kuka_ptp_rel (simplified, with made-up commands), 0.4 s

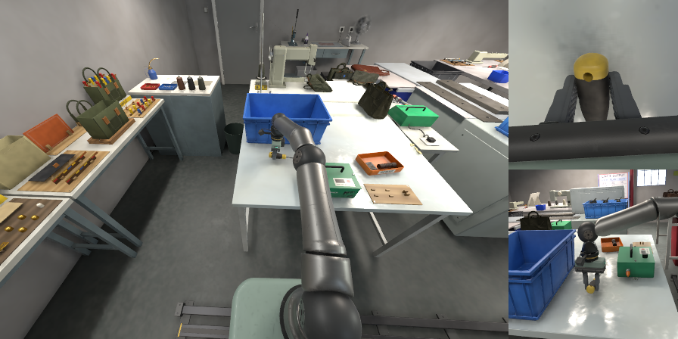R joints 5 71 27 38 -26 74 -72, 763 52 43, 0 2 -100, 99 -11 0, 33. Torso joints 451. Base. Camera 14 152 703, 69 2 -72, 2 -100 0

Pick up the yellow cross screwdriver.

PTP_REL {A1 8.23, A2 -13.32, A3 5.51, A4 18.19, A5 6.02, A6 -4.00, A7 -1.11}
GRIP(30.9)
